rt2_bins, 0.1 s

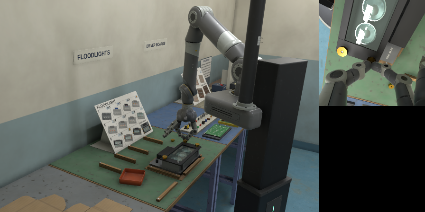R 451 -14 115, 0 -1 -100, 75 66 0, 0, tips 0 -13 173, 30 116 164, 0 8 173, -30 118 162. Base. Camera -789 1114 830, 76 -57 -31, -59 -81 4

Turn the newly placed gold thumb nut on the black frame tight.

0 128 128 128 128 128 174 243 128 127 127 128 127 130 128 124 127 128 127 130 128 128 128
